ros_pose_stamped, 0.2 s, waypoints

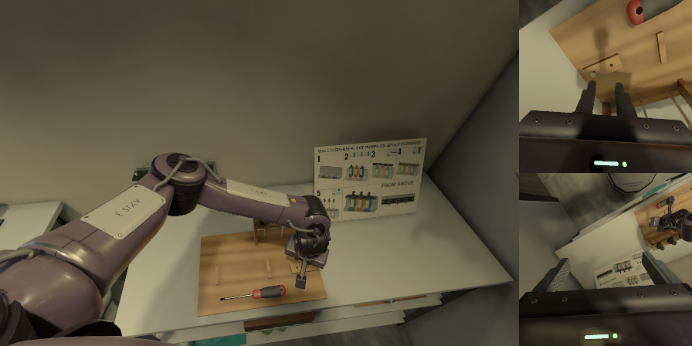R 414 -304 597, 0 0 -100, 0 100 0, 110. L 460 -26 93, 21 -2 -98, 12 99 1, 28. Base. Head 16 47. Camera 133 19 810, 65 19 -73, 28 -96 0
right_pose: {position: {x: 0.4136, y: -0.3043, z: 0.5973}, orientation: {x: 0.000, y: -1.000, z: -0.001, w: 0.001}}
right_gripper: {position: 0.1100}
left_pose: {position: {x: 0.4602, y: -0.0261, z: 0.0926}, orientation: {x: 0.060, y: 0.993, z: -0.002, w: 0.104}}
left_gripper: {position: 0.0283}
base: {forward: 0.0000, left: 0.0000, turn_left: 0.000}
head: {pan: 0.280, tilt: 0.820}

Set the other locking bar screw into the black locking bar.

right_pose: {position: {x: 0.4136, y: -0.3035, z: 0.5976}, orientation: {x: 0.000, y: -1.000, z: 0.000, w: 0.001}}
left_pose: {position: {x: 0.4633, y: -0.0487, z: 0.0788}, orientation: {x: 0.061, y: 0.993, z: -0.004, w: 0.106}}
base: {forward: -0.0001, left: 0.0000, turn_left: 0.000}
